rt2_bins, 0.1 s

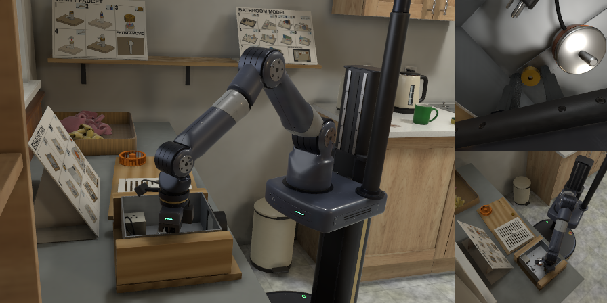R 623 111 49, 1 0 -100, -64 -77 0, 32. Base. Camera 1081 910 593, -57 -76 -31, -81 59 6

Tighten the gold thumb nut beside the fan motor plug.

0 128 128 128 127 128 175 180 128 128 128
